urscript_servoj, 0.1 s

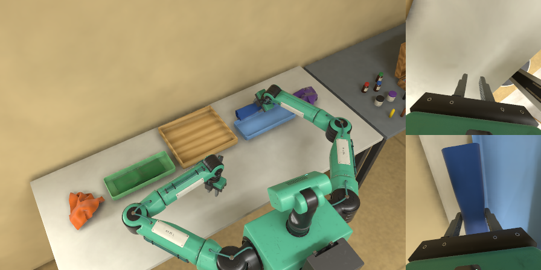R joints 89 41 -89 63 -102 61 -69, 843 -378 65, 50 2 -87, -86 -5 -50, 53. L joints 89 37 -82 122 92 -97 25, 461 113 91, 0 0 -100, -86 -51 0, 29. Torso joints 553. Base. Camera -326 536 1566, 58 -28 -77, -46 -89 -2
servoj([1.5450, 0.7227, -1.5608, 1.0994, -1.7745, 1.0592, -1.2035]) # right
rq_move(132) # right
servoj([1.5505, 0.6517, -1.4371, 2.1242, 1.6137, -1.6854, 0.4343]) # left
rq_move(189) # left
set_torso([0.553])
set_base([0.000, 0.000, 0.0000])

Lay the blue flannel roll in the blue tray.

servoj([1.5424, 0.7358, -1.5630, 1.1245, -1.7806, 1.0589, -1.1897]) # right
rq_move(146) # right
set_base([0.000, 0.000, -0.0004])
